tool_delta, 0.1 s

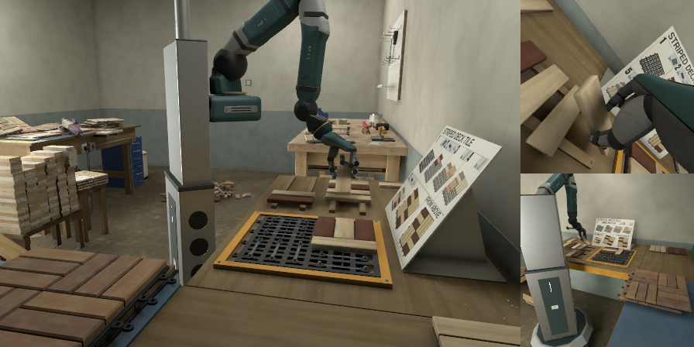R 263 262 1153, 3 99 -15, 96 -7 -28, 26, tips 15 19 124, 15 75 125, 6 44 63. Base. Camera 366, 0 22 98, 100 0 0

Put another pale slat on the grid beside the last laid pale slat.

R437501504505507528485t501513498i502487498m500500500 B500500500
